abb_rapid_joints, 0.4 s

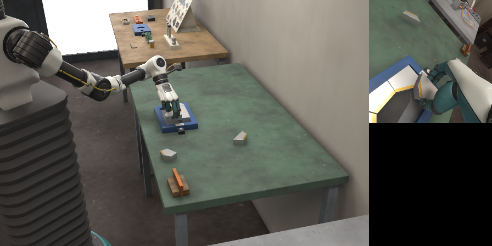R joints 42 -7 48 -40 -103 108, 542 -272 64, 0 0 -100, -31 -95 0, 37, tips 16 19 124, 24 74 125, 7 69 125, -10 43 56, -22 42 51. Torso joints 440. Base. Camera -604 -1465 918, 63 61 -48, 69 -73 -3
MoveAbsJ [41.9,-6.8,47.7,-39.9,-103.0,108.5], vmax, fine, tool0;
g_MoveTo 37.1;
Set_thumb [15.9,19.0,124.4];
Set_index [23.8,73.5,125.2];
Set_middle [6.7,68.8,125.3];
Set_ring [-10.1,43.0,56.0];
Set_little [-21.8,41.5,51.1];
Set_torso [439.7];
Set_base [0.0,0.0,0.0];

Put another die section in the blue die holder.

MoveAbsJ [42.3,-6.6,45.4,-39.6,-101.4,109.6], vmax, fine, tool0;
g_MoveTo 22.2;
Set_thumb [18.0,43.0,118.3];
Set_index [22.6,61.5,122.4];
Set_middle [6.1,57.8,121.3];
Set_ring [-10.2,43.3,55.8];
Set_little [-21.4,41.5,51.2];
Set_base [0.0,0.1,0.0];
